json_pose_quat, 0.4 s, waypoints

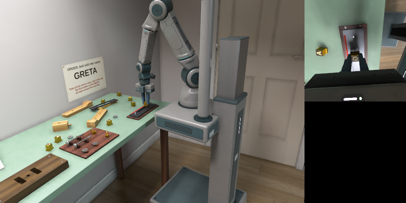R 350 67 52, 0 -1 -100, -99 -13 0, 19. Base. Camera -496 1050 545, 59 -73 -35, -79 -62 -4
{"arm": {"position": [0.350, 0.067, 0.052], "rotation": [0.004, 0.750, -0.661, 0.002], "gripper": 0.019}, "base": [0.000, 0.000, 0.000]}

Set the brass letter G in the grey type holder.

{"arm": {"position": [0.351, 0.062, 0.044], "gripper": 0.000}}
